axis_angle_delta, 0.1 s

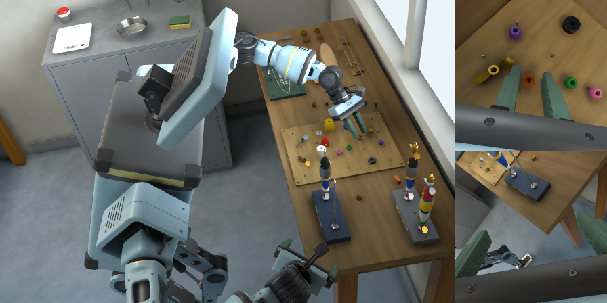R 419 -277 1070, 27 75 -60, 83 -50 -26, 110. L 630 305 899, 38 -48 -79, -79 -61 -1, 27. Base. Camera 392 -972 2126, -12 71 -70, 99 1 -15

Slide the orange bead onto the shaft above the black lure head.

right position: 0.0 0.0 0.0
left position: 0.1 -0.1 -1.1; rotation: 0.01 -0.93 0.36 0.1
base: 0.0 0.0 0.0
